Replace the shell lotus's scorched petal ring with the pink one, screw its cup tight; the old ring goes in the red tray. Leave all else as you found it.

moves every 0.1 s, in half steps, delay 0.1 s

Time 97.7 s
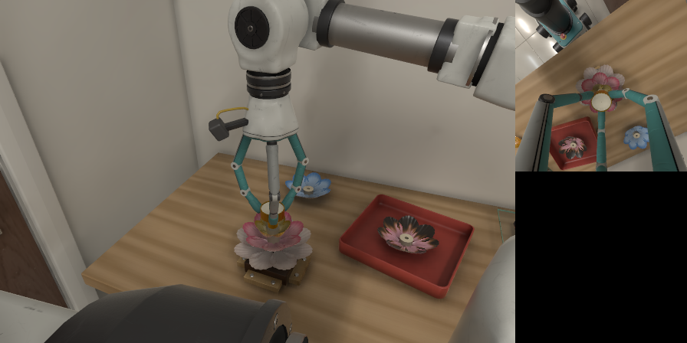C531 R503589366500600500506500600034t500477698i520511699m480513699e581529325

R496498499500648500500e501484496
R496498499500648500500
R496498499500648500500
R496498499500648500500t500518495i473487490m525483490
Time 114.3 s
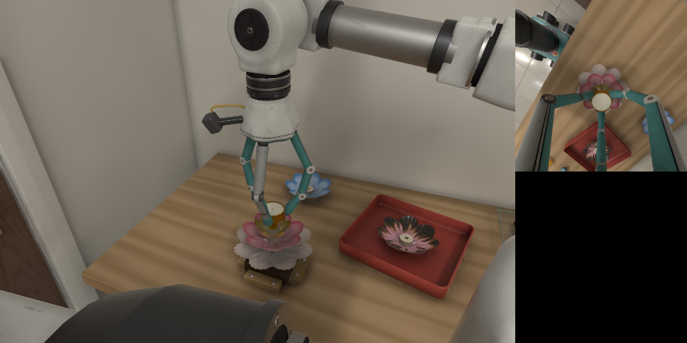C531 R503590366500600500542500591033t500478699i521512699m480512699e580529325

R496498499500644500500
R496498499500642500500e503484494
R496498499500642500500
R496498499502642500500
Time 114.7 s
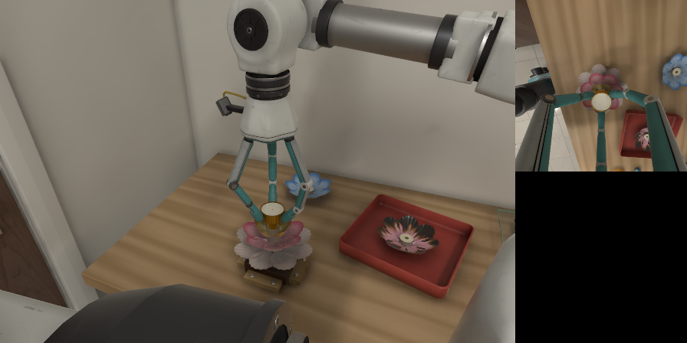C531 R503590366500600500594500534033t500478699i521512699m480512699e580527325

R498498500500642500500
R498498500500642500500
R498498500500644500500
R498498500500644500500e503486494
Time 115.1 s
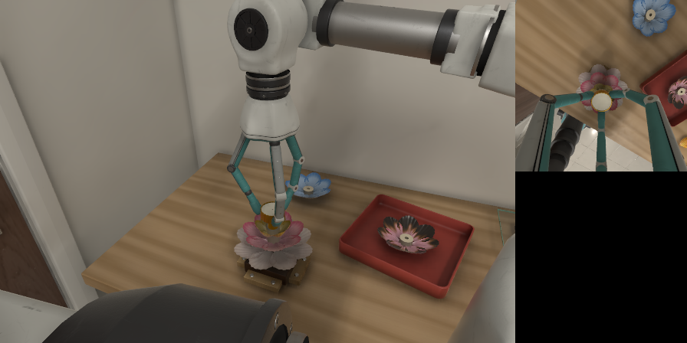C531 R503590366500600500591500457033t500478699i521512699m480512699e580524324

R498498500502642500500i471485489m528485489
R498498500502642500500
R498498500500642500500
R498498500500642500500e503482492
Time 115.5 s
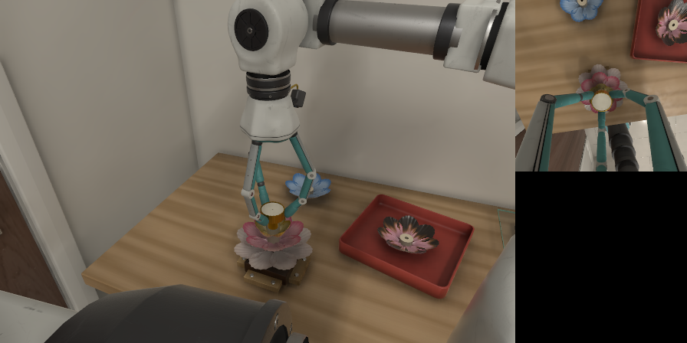C531 R503590366500600500533500406033t500478699i521512699m480513699e580522324

R498498500500642500500
R498498498500642500500
R498498498500644500500
R498498498500620500500
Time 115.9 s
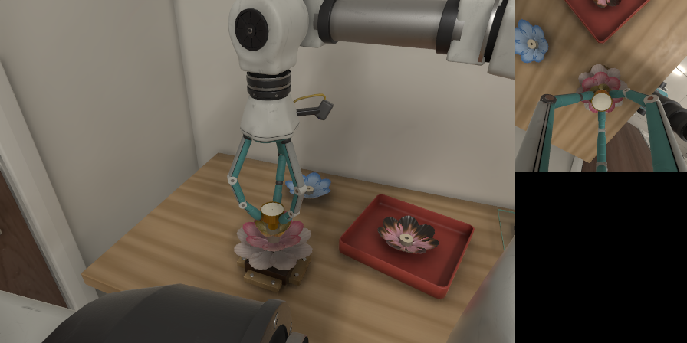C531 R503590366500600500456500410033t500478699i521512699m481513699e580519323

R498498498500578500500
Rt500520493i471486489m528484489
hold
hold
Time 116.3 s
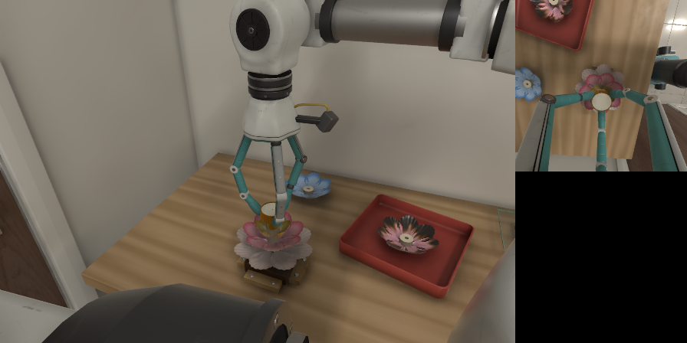C531 R503590366500600500423500437033t500478699i521512699m480512699e580517322

hold
Rt500515495i478489492m521488492
Rt500505499i492496498m507496498
Rt500499500i501500500m499500500
Rt500499500i501501500m499501500
Rt500499500i501501500m499501500
Rt500498500i501501500m499501500
Rt500497500i503502500m497502500
Ri502501500m498501500
Rt500498500m498501500
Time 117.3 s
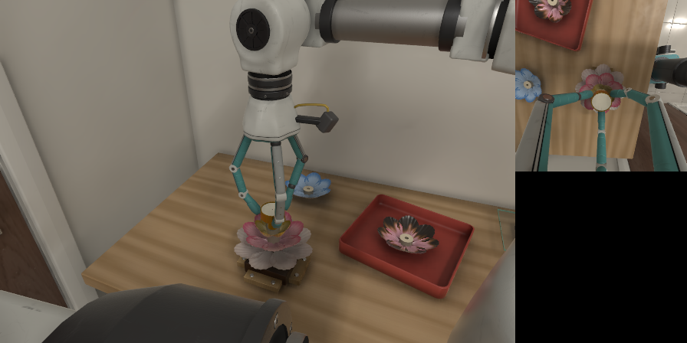C531 R503590366500600500422500437041t500474699i524514699m477514699e580517322

Rt500498500
R496498499500494500500i501500500m499500500
R496498499500458500500m499500500e502500498
R496498499500416500500
R496498499500382498500
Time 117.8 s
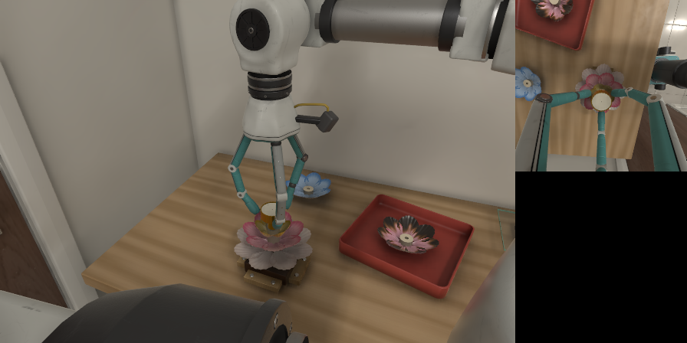C531 R503590366500600500426500433046t500471699i526515699m475515699e580517322

R496496499500366498500
R496496497500362500500
R496498497500360500500
R498498498500360500500e504518501
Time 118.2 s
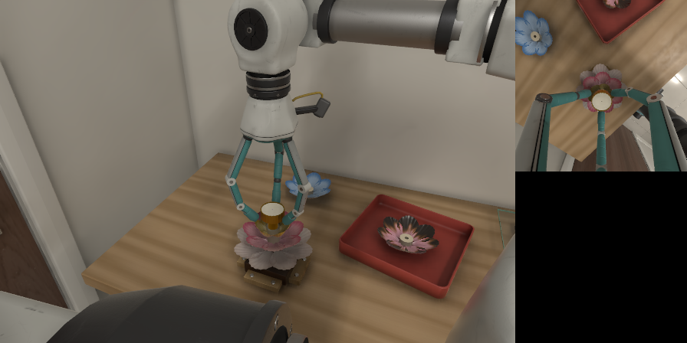C531 R503590366500600500485500401046t500471699i526515699m474515699e580519323

R498498498502360500500
R496498499502360500500
R496498497500360500500
R496498497500360500500
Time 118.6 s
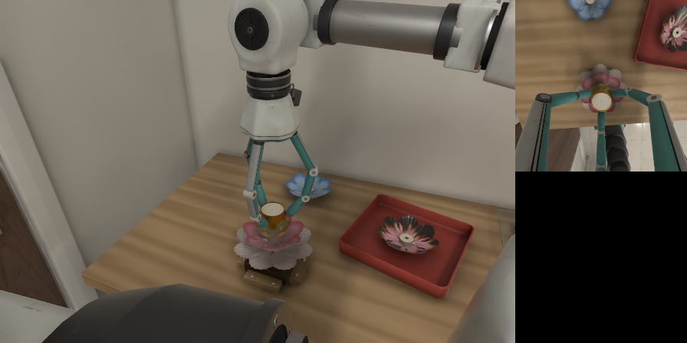C531 R503590366500600500558500419046t500471699i526515699m474515699e581522324

R496498497500360498500e502516502
R496496497500360500500
R496498497500360500500
R498498498500360500500
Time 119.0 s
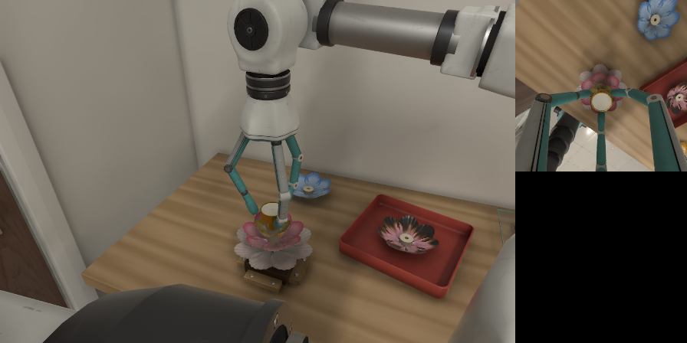C531 R503590366500600500599500483046t500471699i526515699m474515699e580525324

R498498498500360500500e504512499
R498498498500360500500
R498498498500360500500
R498498498500360500500
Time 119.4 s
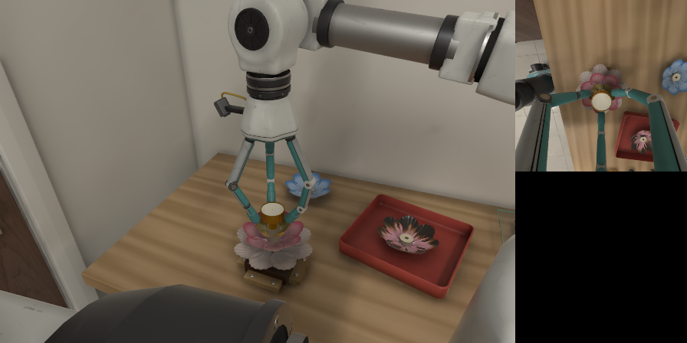C531 R503590366500600500582500557046t500471699i526515699m474515699e581527325

R498498498500368500500
R498498498500404500500
R496498499500446500500
R496498499
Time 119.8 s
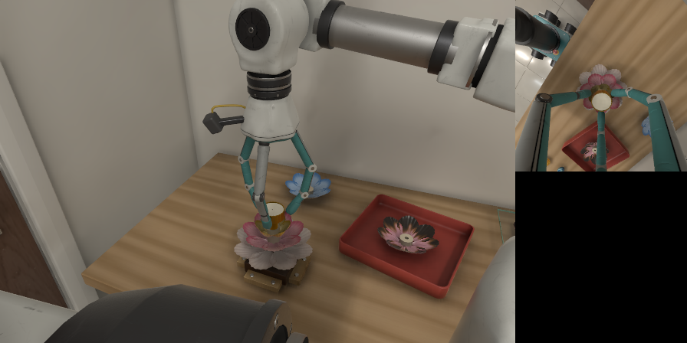C531 R503590366500600500524500597046t500471699i526515699m474515699e581529325

Rt500501500i498499500m502498500
Rt500507500i493496500m507496500
Rt500501500i498499500m502498499
Rt500508498i490494497m511494497
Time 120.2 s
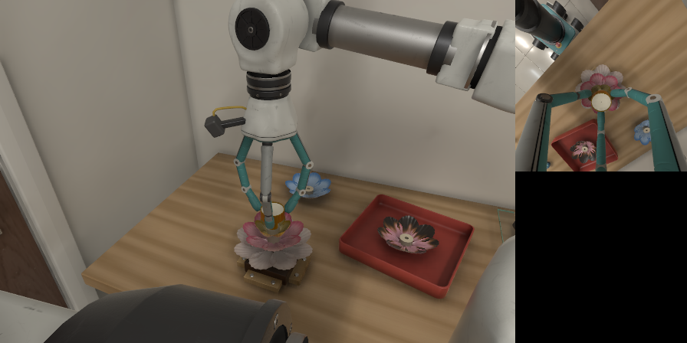C531 R503590366500600500514500599041t500473699i523513699m477513699e581530325

Rt500514496i482490494m519489493
Rt500519494i475486490m526485490
R498498498502506500500t500518494i475486490m526485489
R498498498502542500500t500511497i484491495m518489494e505494495
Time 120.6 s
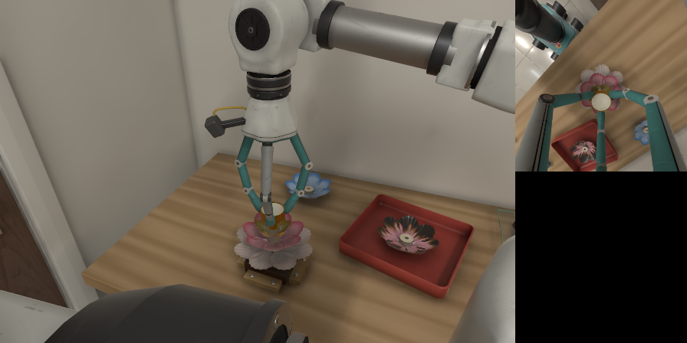C531 R503590366500600500515500599034t500477698i520512698m479512699e581530325

R498498498500584500500
R496498499500618500500t500513497i481490494m520487493
R496500499500632500500t500511497i483491494m517488494
R496500499500638500500i483492494e501486496
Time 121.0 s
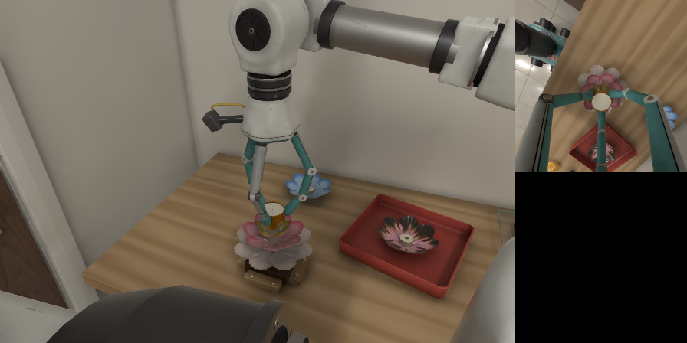C531 R503590366499600500548500588034t500477698i521511698m480513699e581529325

R496500499500640500500
R496500499500640500500t500512497i481491494m518487494
R496500499500640500500t500511497i483492494m517488494
R496500499500640500500t500513496i480490493m520486492
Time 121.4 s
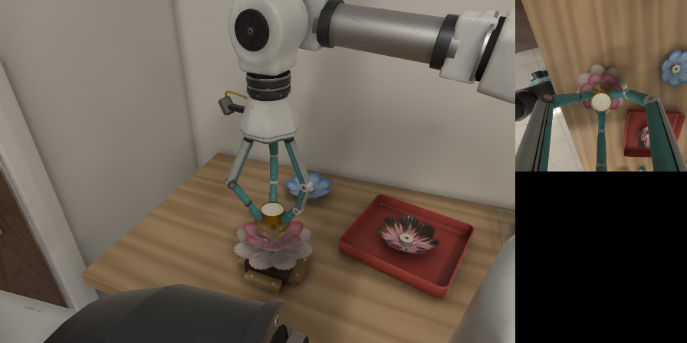C531 R503590366500600500595500530034t500477698i520511698m479513699e581526324

R496500499500640500500t500515496i477489492m522485492e503490496
R496500499500638500500t500517495i474487490m525483490
R498500500500638500500
R498500500500640500500e503486494
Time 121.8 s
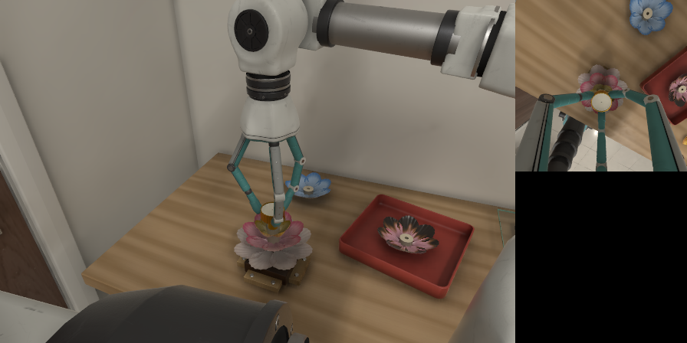C531 R503590366500600500589500454034t500478698i520511698m480513698e581524324

R498500500500640500500
R498500500500640500500
R496500499500640500500
R496500499500640500500e503482492
